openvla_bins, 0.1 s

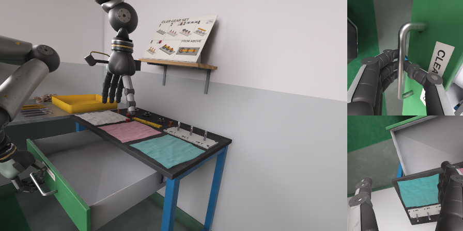R -161 -37 541, -11 96 25, -62 -26 74, 126, tips 0 -75 145, 23 74 147, 0 74 147, -23 74 147. L -491 242 651, 21 79 58, 62 -57 54, 0, tips 0 2 142, 23 -11 145, 0 -11 145, -23 -10 145. Base. Camera 1153, 11 -96 -25

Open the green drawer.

128 128 128 128 128 128 255 128 128 128 128 128 128 128 128 128 128 128 128 127 128 127 128 128 128 0 128 128 128 128 128 128 128 128 128 128 128 128 128 128 128
